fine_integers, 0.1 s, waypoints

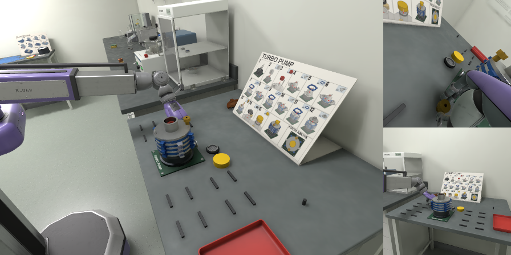R 692 -287 26, 0 0 -100, -1 -100 0, 23, tips 15 28 122, 23 65 123, 6 67 123, -9 31 79, -18 32 71. Base. Camera 359 -954 516, 41 73 -54, 83 -55 -11
69199,-28675,2563,-31371,227,-26,2318,1492,2812,12189,2341,6544,12318,648,6717,12290,-862,3135,7859,-1843,3223,7063,0,0,0

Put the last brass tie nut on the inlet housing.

69214,-28663,2642,-31367,229,-26,534,1581,3641,11952,2301,5916,12216,598,6201,12144,-862,3077,7675,-1775,3228,6982,17,-37,-2
